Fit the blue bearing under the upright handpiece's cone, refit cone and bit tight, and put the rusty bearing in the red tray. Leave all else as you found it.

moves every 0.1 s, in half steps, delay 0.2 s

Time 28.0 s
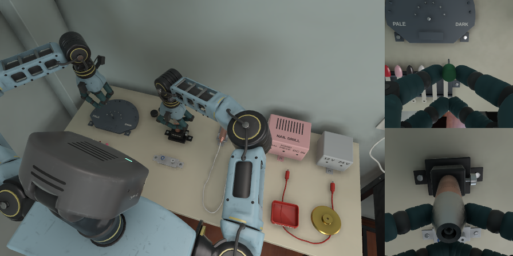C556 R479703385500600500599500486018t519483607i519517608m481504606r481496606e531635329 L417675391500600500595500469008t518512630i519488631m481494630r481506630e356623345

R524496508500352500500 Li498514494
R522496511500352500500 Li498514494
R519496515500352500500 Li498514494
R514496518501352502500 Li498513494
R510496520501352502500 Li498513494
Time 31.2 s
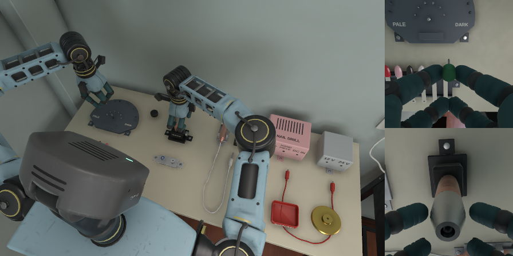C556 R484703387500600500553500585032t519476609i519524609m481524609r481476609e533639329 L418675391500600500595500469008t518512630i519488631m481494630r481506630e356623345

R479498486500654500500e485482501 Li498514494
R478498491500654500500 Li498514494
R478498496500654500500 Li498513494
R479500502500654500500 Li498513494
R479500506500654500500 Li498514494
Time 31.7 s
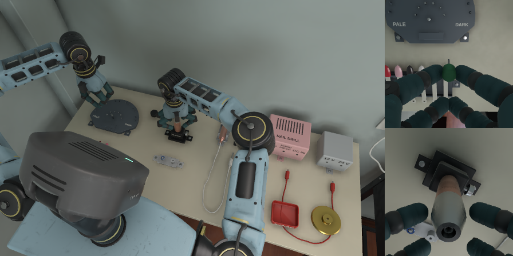C556 R480703385500600500600500494032t519476609i519524609m481524609r481476609e531635329 L417675391500600500595500469008t518512630i519488631m481494630r481506630e356623345

R480498510500654500500 Li498513494
R485498514502654499500 Li498513494
R489498517502656499500 Li497513494
R492498520502654499500 Li497513494
R497498521500654500500e469496500 Li497513494
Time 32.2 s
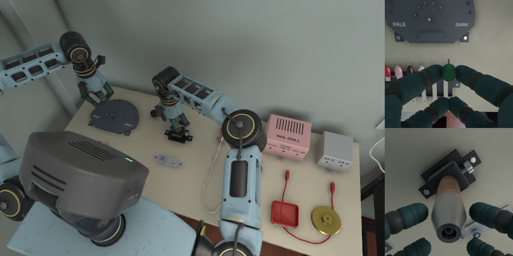C556 R476703388500600500543500410032t519476609i519524609m481524609r481476609e525635330 L417675391500600500595500469008t518512630i519488631m481494630r481506630e357623345

R502498521500654500500e469494500 Li497513494
R508500521500654500500 Li497513494
R514498520502654499500 Li497513495
R519498515502654499500 Li497513495
R522498511502654499500 Li497513494
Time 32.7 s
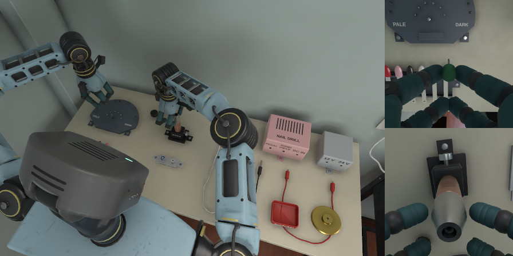C556 R476703392500600499442500419032t519476609i519524609m481524609r481476609e520633331 L417675391500600500595500469008t518512630i519488631m481494630r481506630e357623345

R523498506500654500500 Li497514494
R526498502500654500500 Lt501492497i497514494
R526498498500654500500 Li497513494
R521498494500630500500 Li497513494
R514498493500584500500 Li497513494
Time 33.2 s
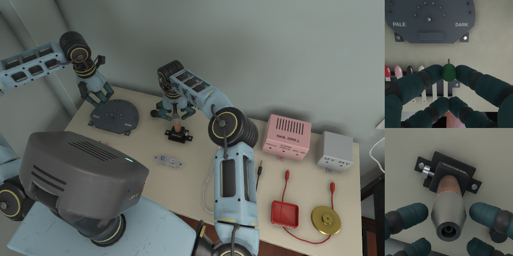C556 R481703394500600500401500512032t519476609i519524609m481524609r481476609e520631330 L417675391500600500595500469008t519512630i519488631m481494630r481506630e357623345

Li497513494
Li497513494
Li498513494
R501500497 Li498513495
Rt500506500i500494500m500494500r500506500 Li498513495
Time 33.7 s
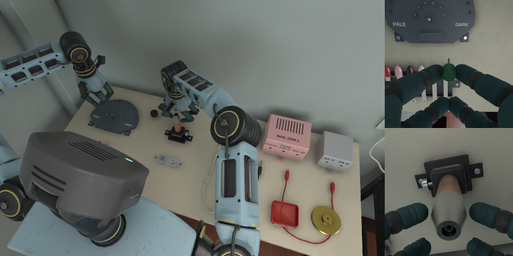C556 R482703394500600500412500547032t519476609i519524609m481524609r481476609e521630330 L417675391500600500595500469008t519512630i519488631m481494630r481506630e356623345

Rt500502499i500497499m500497499r500503499 Li498513494
R501500497t500509495i500487492m500487493r500514492 Li498514494
Rt500505500i500495500m500495500r500505500 Li498514494
Rt500499502i500501502m500497502r500503502 Li498514494
Rt500502499i500496499m500499501r500501501 Li498513494
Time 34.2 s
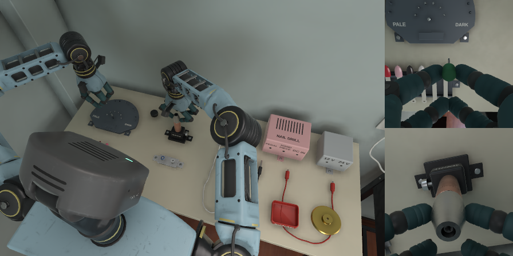C556 R482703394500600500412500547021t519481608i519518607m481515606r481486606e521630330 L417675391500600500595500469008t519512630i519488631m481494630r481506630e357623345

Rt500510492i500484488m500487491r500513491 Li498513494
Rt500517486i500476477m500479480r500521480 Li498514494
Rt500517485i500476475m500481480r500519480 Li498513494
Rt500518487i500476478m500488491r500512491 Li498513494
Rt500517488i500477480m500490494r500510494 Lt499492497i498513494
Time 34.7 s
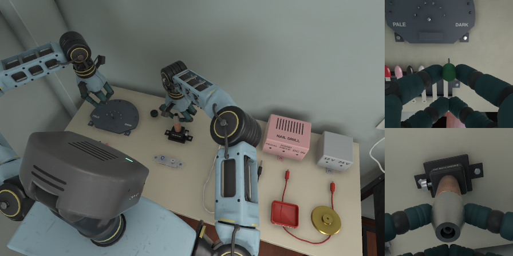C556 R482703394500600500412500547018t519482607i519517607m481505600r481495600e521630330 L417675391500600500595500469008t519512630i519488631m481494630r481506630e357623345

R501498497500492500500t500516489i500478481m500491495r500509495 Li499513494
R497498499500478500500t500515490i500478482 Li499513494
R492498502500440500500t500514491i500479484m500492494r500508494 Li499513494
R485498501500400500500t500513492i500480486m500493495r500507495 Li499513494
R479498499501368502500t500512492i500481486m500494495r500506495 Li499513495
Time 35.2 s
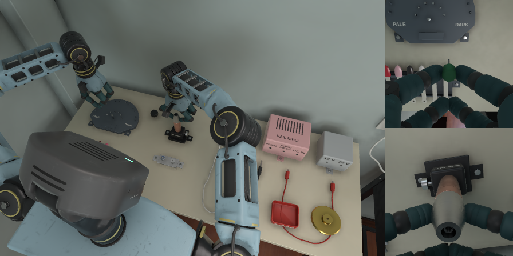C556 R482703394500600500407500536018t519483607i519517608m481505603r481495603e520631330 L417675391500600500595500469008t518512630i519488631m481494630r481506630e356623345

R478498496501354502500t500512493i500482487m500495496r500505496 Li499513495
R479500490500348500500t500511493i500483487 Li499513494
R481500485500348500500i500483488m500496497r500504497 Li499514494
R484500481500348500500i500484488 Li499514494
R486500478500346500500t500510494i500484489 Li498513494
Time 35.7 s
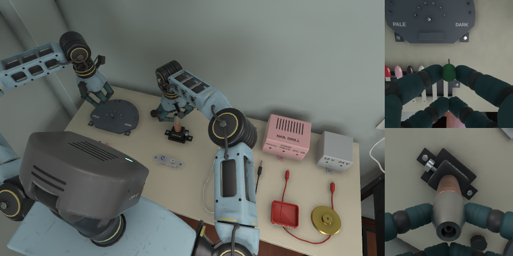C556 R477703393500600500417500444019t519483608i519517608m481506603r481495603e519634331 L417675391500600500595500469008t518512630i519488631m481494630r481506630e357623345

R492498475501346502500m500496497e515498499 Li498513494
R495498473501346502500 Li498514494
R502498472501346502500 Li498513494
R507500474500346500500r500504497 Li498513494
R512500476500346500500 Li498513494
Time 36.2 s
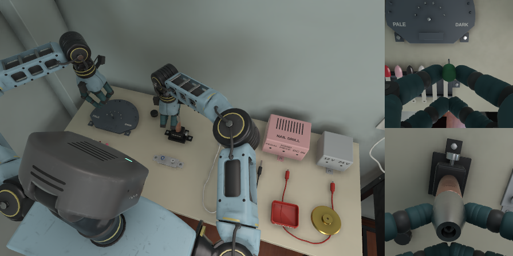C556 R475703389500600500509500400019t519482608i519517608m481506603r481494603e523634330 L417675391500600500595500469008t518512630i519488631m481494630r481506630e357623345

R516500478500348500500m500497498 Li498513494
R520498483500348500500 Li498513494
R522500486500348500500 Li498513494
R525498492498346501500 Li498513494
R527498495498346501500 Li498513495
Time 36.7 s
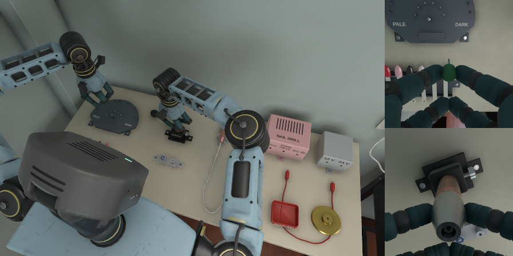C556 R478703385500600500591500459019t519482608i519517608m481506604r481494603e529635330 L417675391500600500595500469008t518512630i519488631m481494630r481506630e357623345

R525498501498346501500 Li498513495
R526500507500346500500 Li498513494
R523500511500346500500 Li498514494
R519500515500346500500e498508501 Li498514494
R516498519500348500500 Li498513494
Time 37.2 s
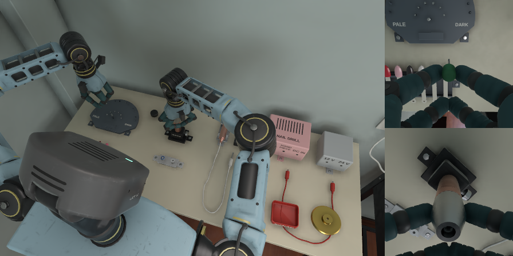C556 R483703386500600500580500560019t519482608i519517608m481506604r481494603e533638329 L418675391500600500595500469008t518512630i519488631m481494630r481506630e357623345

R511498521500348500500 Li498513494
R505498522500346500500 Li498513494
R500500522500354500500 Li498513494
R498500514500394500500 Li498513494
R499500507500440500500 Li498513494
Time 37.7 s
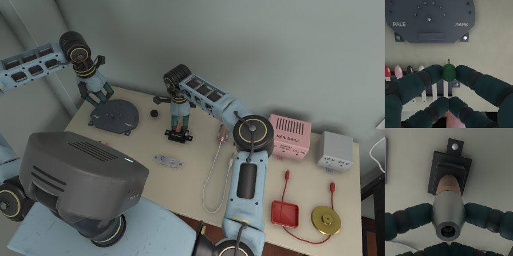C556 R485703390500600500488500599019t519482608i519517608m481506604r481494603e531640330 L418675391500600500595500469008t518512630i519488631m481494630r481506630e357623345

Li498513494
Li498513494
Li498513494
Li498513495
Li498513495
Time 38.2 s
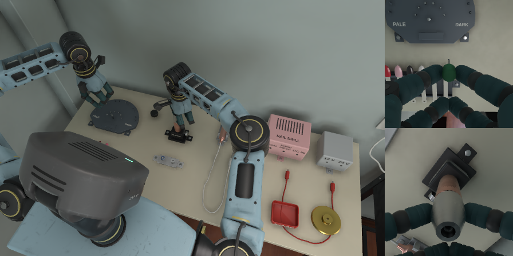C556 R484703391500600500462500593019t519482608i519517608m481506604r481494603e530641330 L417675391500600500595500469008t518512630i519488631m481494630r481506630e357623345

Rt500505498i500492495m500498499r500502499 Li498513494
Rt500501500i500501500m500501500r500501500 Li498514494
Rt500498500i500502500m500502500r500498500 Li498514494
Rt500496500i500504500m500504500r500496500 Li498513494
Rt500493501i500506501m500512502r500487502 Li498513494
Rt500493501i500506501m500513503r500486503 Li498513494
Rt500497500i500502500m500511503r500488503 Li498513494
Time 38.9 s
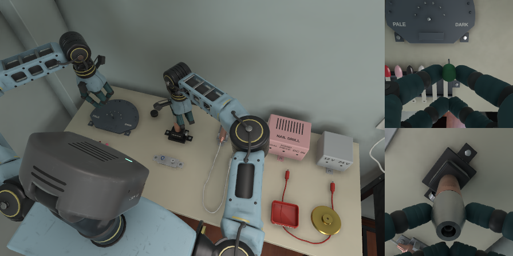C556 R484703391500600500463500593026t519479609i519521609m481509604r481491604e530641330 L417675391500600500595500469008t518512630i519488631m481494630r481506630e357623345

Rt500501500m500507503r500492503 Li498513494
Rm500504502 Li498513494
R501498497500504500500t500501500 Li498513494
R503498492500532500500m500502501 Li498513494
R503498485500574500500 Li498513494
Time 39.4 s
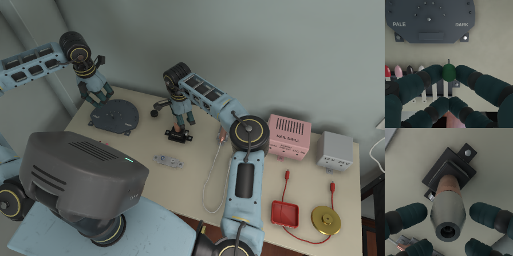C556 R484703391500600500463500593032t519476609i519524609m481523608r481477608e530641330 L417675391500600500595500469008t518512630i519488631m481494630r481506630e356623345

R504498478500614500500 Li498513495
R501498475500636500500 Li498513495
R496498475500646500500 Li498513494
R490500476500648500500 Li498514494
R486500478500648500500e499486498 Li498514494
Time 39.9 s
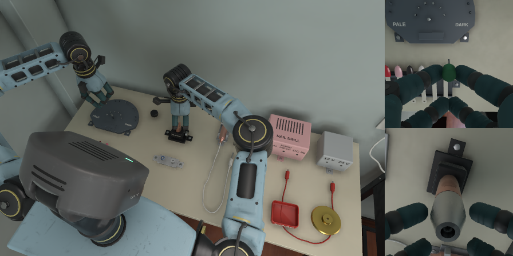C556 R485703389500600500523500597032t519476609i519524609m481524609r481476609e533639329 L418675391500600500595500469008t518512630i519488631m481494630r481506630e356623345

R484498481500650500500e495482498 Li498513494
R481498485500650500500 Li498513494
R478498489500650500500 Li498513494
R477498494500650500500 Li498513494
R478498500500650500500 Li498513494
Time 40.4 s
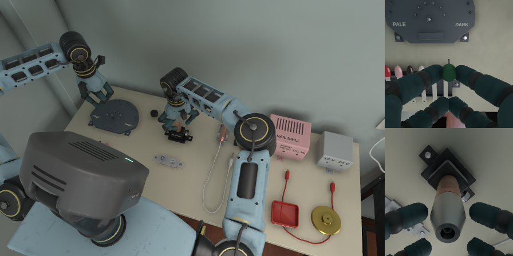C556 R481703385500600500595500531032t519476609i519524609m481524609r481476609e532636329 L417675391500600500595500469008t518512630i519488631m481494630r481506630e356623345

R479500506500650500500 Li498513494
R479500508500650500500 Li498513494
R484500513502650499500 Li498513494
R488498515502650499500e466490504 Li498513494
R491498518502648499500 Li498513495
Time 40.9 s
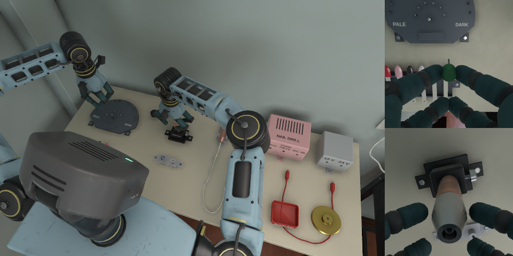C556 R477703386500600499575500434032t519476609i519524609m481524609r481476609e527635330 L417675391500600500595500469008t518512630i519488631m481494630r481506630e357623345

R497498520500648500500 Li498513495
R500498522500648500500 Li498513494
R506498521500650500500 Li497514494
R510498520500650500500 Li497514494
R515498517502650499500 Li497513494
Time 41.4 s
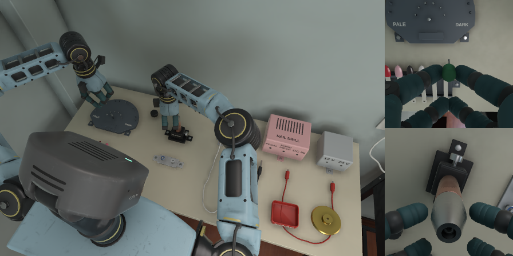C556 R475703391500600499482499402032t519476609i519524609m481524609r481476609e521634331 L417675391500600500595500469008t518512630i519488631m481494630r481506630e357623345

R518498513502650499500 Li497513494
R522498509502650499500 Li497513494
R521498505500624500500 Li497513494
R514500502500580500500 Li497513494
Li497513494
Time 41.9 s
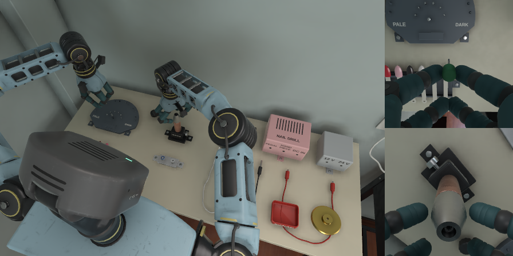C556 R478703394500600500406500466032t519476609i519524609m481524609r481476609e520633331 L417675391500600500595500469008t518512630i519488631m481494630r481506630e357623345

Li497513494
Li497513494
Li497513494
Rt500506500i500494500m500494500r500505501 Lt501492497i497513495
Rt500503499i500497499m500497499r500503499 Li497513495
